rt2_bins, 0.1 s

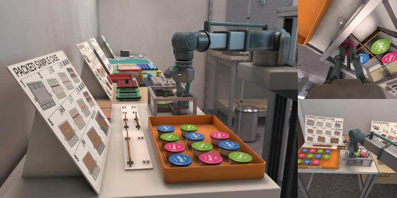R 593 395 61, 0 0 -100, 70 -71 0, 12. Camera 832 1409 328, -11 -97 -24, -99 11 0

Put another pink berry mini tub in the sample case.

0 128 128 129 128 128 128 224
